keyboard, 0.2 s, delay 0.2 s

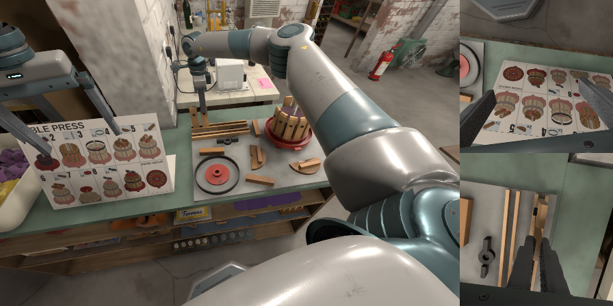R -120 473 663, 0 100 -1, -17 1 99, 11. L -332 275 276, 0 100 0, -90 0 -44, 128. Base. Camera 610, 0 76 64, 100 0 0

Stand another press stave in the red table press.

R> d14 r32 s1 e5 x11
